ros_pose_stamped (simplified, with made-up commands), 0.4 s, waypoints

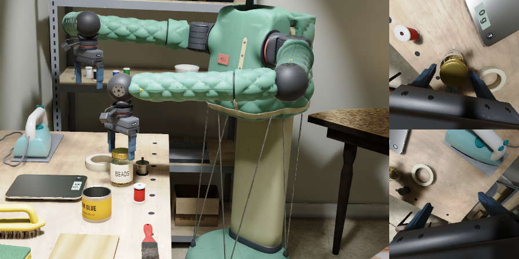R 761 -176 1137, 0 0 -100, 0 -100 0, 110. L 875 135 987, 1 0 -100, 0 -100 0, 82. Camera 1902 1328 1573, -72 -63 -31, -67 74 4
right_pose: {position: {x: 0.7606, y: -0.1761, z: 1.1373}, orientation: {x: 1.000, y: 0.001, z: -0.001, w: 0.001}}
right_gripper: {position: 0.1100}
left_pose: {position: {x: 0.8752, y: 0.1349, z: 0.9865}, orientation: {x: 1.000, y: 0.002, z: 0.003, w: 0.001}}
left_gripper: {position: 0.0820}

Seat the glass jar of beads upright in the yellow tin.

right_pose: {position: {x: 0.7603, y: -0.1763, z: 1.1374}, orientation: {x: 1.000, y: 0.001, z: 0.000, w: 0.001}}
left_pose: {position: {x: 0.8751, y: 0.1344, z: 0.9860}, orientation: {x: 1.000, y: 0.002, z: 0.003, w: 0.001}}
left_gripper: {position: 0.0420}
